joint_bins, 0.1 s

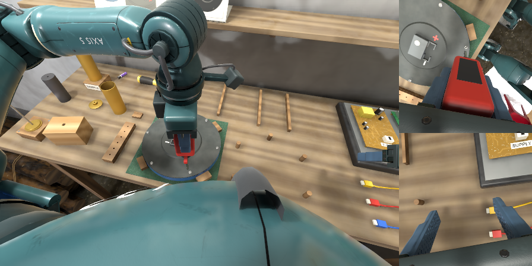R joints 78 91 -90 128 -117 56 40, 412 -364 133, 49 4 -87, 9 -100 0, 76. L joints 91 36 -80 131 -83 98 21, 306 99 214, 1 1 -100, -96 -26 -1, 42. Torso joints 398. Base. Head 14 53. Camera 101 18 517, 58 15 -80, 24 -97 0

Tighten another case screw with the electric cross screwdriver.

128 128 128 128 128 128 128 177 127 126 127 127 126 127 128 74 128 128 128 128 128 128
